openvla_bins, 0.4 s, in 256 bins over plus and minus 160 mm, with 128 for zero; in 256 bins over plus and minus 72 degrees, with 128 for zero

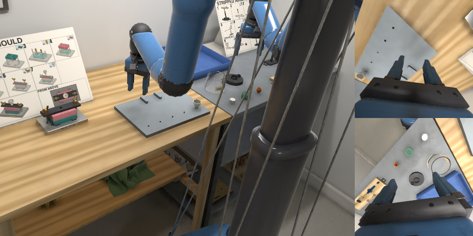R 305 -285 1626, -10 82 56, -98 1 -19, 94. L -151 -111 1434, -10 82 56, -93 -28 24, 50. Base. Camera 844, 10 -82 -56

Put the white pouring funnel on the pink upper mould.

128 128 128 128 128 128 255 202 125 148 128 128 128 137 128 128 128
